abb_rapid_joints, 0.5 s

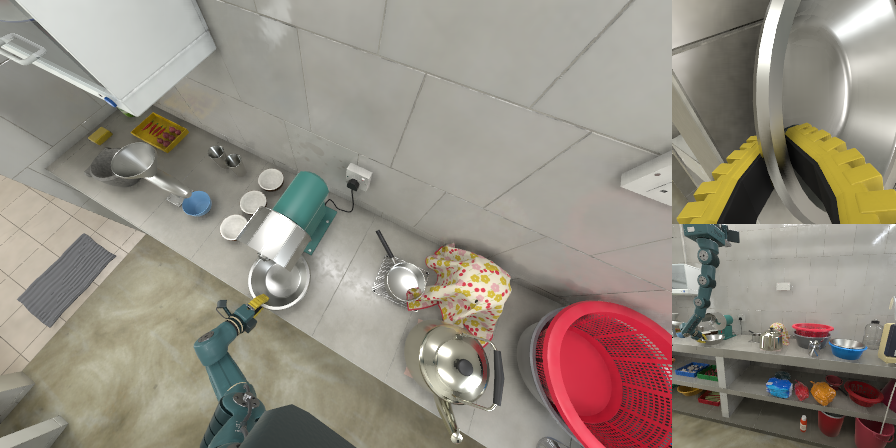R joints -101 12 -4 33 -49 -66 45, 150 281 47, 71 -5 -71, 71 -5 71, 2. Torso joints 668. Base. Camera 248 28 939, 31 18 -93, 50 -87 0
MoveAbsJ [-100.6,12.0,-3.8,33.3,-48.6,-65.7,45.2], vmax, fine, tool0;
g_MoveTo 1.9;
Set_torso [667.6];
Set_base [0.0,0.0,0.0];

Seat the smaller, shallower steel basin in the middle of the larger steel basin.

MoveAbsJ [-101.8,3.7,1.9,45.2,-45.4,-72.7,38.5], vmax, fine, tool0;
g_MoveTo 0.0;
Set_base [0.0,-0.2,0.0];
